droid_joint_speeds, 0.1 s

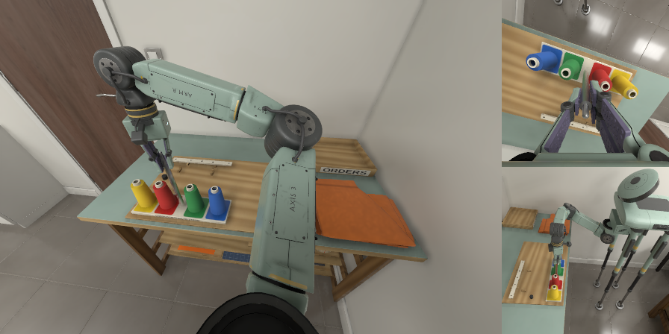R joints 14 113 -71 94 -65 106 -109, 602 291 1004, 0 0 -100, -28 96 0, 14. Torso joints 572. Base. Camera 241 7 1311, 76 7 -64, 9 -100 0

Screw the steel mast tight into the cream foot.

[0.12, 0.33, -0.27, 0.01, 0.30, -0.33, 1.80, 1.00, -0.003, 0.000, 0.000, 0.00]
